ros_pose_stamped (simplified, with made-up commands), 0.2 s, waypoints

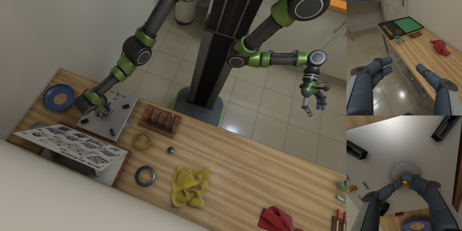R 516 -502 87, 0 0 -100, 99 -17 0, 5, tips 0 -12 144, 12 4 144, -12 16 147. L 241 518 309, 53 63 -57, 76 -65 0, 50, tips 0 34 145, 12 -33 147, -12 -33 147. Base. Camera 864 -30 1190, -38 -9 -92, -32 95 4
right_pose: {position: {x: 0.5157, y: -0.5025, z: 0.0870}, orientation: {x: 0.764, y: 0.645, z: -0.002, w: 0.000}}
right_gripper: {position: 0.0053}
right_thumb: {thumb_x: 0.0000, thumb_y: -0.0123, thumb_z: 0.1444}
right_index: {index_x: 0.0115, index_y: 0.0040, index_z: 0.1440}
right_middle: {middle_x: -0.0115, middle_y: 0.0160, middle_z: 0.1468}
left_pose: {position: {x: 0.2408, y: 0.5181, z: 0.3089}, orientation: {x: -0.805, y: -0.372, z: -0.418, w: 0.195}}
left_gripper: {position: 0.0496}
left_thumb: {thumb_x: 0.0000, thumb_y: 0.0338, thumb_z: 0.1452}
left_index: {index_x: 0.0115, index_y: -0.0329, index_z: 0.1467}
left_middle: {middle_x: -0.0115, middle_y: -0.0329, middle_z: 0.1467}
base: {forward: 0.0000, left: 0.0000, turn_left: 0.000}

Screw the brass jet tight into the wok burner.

right_pose: {position: {x: 0.5166, y: -0.5069, z: 0.0884}, orientation: {x: 0.774, y: 0.633, z: -0.001, w: 0.001}}
right_gripper: {position: 0.0000}
right_thumb: {thumb_x: 0.0000, thumb_y: 0.0025, thumb_z: 0.1377}
right_index: {index_x: 0.0115, index_y: 0.0045, index_z: 0.1435}
right_middle: {middle_x: -0.0115, middle_y: 0.0005, middle_z: 0.1413}
left_pose: {position: {x: 0.2405, y: 0.5174, z: 0.3094}, orientation: {x: -0.805, y: -0.372, z: -0.418, w: 0.196}}
left_gripper: {position: 0.0497}
left_thumb: {thumb_x: 0.0000, thumb_y: 0.0337, thumb_z: 0.1453}
left_index: {index_x: 0.0115, index_y: -0.0325, index_z: 0.1461}
left_middle: {middle_x: -0.0115, middle_y: -0.0325, middle_z: 0.1461}
base: {forward: 0.0001, left: -0.0002, turn_left: -0.001}
